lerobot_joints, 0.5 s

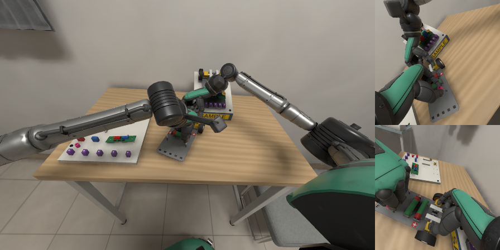R joints 58 60 -42 94 100 -72 -17, 521 -228 901, -24 24 -94, 71 71 0, 37, tips 15 11 124, 15 82 125, 6 43 75, -10 40 66, -21 39 59. L joints 89 9 -82 105 53 -74 51, 416 -174 917, 0 -1 -100, -71 71 -1, 0, tips 15 -35 124, 16 -57 126, 7 -44 66, -10 -42 59, -22 -41 54. Torso joints 202. Base. Head -24 34. Camera 155 -35 1254, 64 -34 -69, -40 -91 7
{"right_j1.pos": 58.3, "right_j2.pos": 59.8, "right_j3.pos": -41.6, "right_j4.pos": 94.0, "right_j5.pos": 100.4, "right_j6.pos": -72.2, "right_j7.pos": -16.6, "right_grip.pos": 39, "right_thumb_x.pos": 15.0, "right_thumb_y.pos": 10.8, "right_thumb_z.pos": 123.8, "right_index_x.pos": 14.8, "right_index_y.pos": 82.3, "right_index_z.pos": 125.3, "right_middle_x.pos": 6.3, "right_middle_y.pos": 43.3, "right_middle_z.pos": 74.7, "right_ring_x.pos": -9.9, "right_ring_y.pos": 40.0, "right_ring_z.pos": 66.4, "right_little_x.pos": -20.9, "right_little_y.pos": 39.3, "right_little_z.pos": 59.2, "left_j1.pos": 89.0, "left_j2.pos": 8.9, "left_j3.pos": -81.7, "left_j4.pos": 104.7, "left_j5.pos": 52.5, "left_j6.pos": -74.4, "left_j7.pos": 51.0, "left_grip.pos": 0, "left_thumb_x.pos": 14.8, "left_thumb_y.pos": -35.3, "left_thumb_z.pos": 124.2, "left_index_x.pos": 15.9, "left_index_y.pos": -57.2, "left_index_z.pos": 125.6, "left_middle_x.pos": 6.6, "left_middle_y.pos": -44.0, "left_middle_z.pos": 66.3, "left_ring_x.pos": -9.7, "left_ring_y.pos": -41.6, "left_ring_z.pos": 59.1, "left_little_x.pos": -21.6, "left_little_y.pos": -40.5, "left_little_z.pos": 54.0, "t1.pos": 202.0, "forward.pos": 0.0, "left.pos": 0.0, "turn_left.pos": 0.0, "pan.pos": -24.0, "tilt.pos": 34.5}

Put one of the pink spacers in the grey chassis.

{"right_j1.pos": 57.1, "right_j2.pos": 59.7, "right_j3.pos": -41.7, "right_j4.pos": 93.6, "right_j5.pos": 100.7, "right_j6.pos": -71.0, "right_j7.pos": -17.9, "right_grip.pos": 23, "right_thumb_x.pos": 9.1, "right_thumb_y.pos": 15.1, "right_thumb_z.pos": 124.0, "right_index_x.pos": 15.8, "right_index_y.pos": 82.3, "right_index_z.pos": 125.3, "right_middle_x.pos": 6.3, "right_middle_y.pos": 43.3, "right_middle_z.pos": 74.8, "right_ring_x.pos": -10.1, "right_ring_y.pos": 41.0, "right_ring_z.pos": 66.0, "right_little_x.pos": -20.6, "right_little_y.pos": 39.3, "right_little_z.pos": 59.0, "left_j1.pos": 88.1, "left_j2.pos": 9.3, "left_j3.pos": -81.9, "left_j4.pos": 104.4, "left_j5.pos": 52.3, "left_j6.pos": -73.5, "left_j7.pos": 50.6, "left_grip.pos": 0, "left_thumb_x.pos": 15.8, "left_thumb_y.pos": -41.3, "left_thumb_z.pos": 123.3, "left_index_x.pos": 16.9, "left_index_y.pos": -50.4, "left_index_z.pos": 123.5, "left_middle_x.pos": 6.5, "left_middle_y.pos": -43.9, "left_middle_z.pos": 66.1, "left_ring_x.pos": -9.7, "left_ring_y.pos": -41.7, "left_ring_z.pos": 58.9, "left_little_x.pos": -21.2, "left_little_y.pos": -39.7, "left_little_z.pos": 54.5, "t1.pos": 201.5, "forward.pos": 0.0, "left.pos": 0.2, "turn_left.pos": 0.0, "pan.pos": -23.9, "tilt.pos": 34.5}
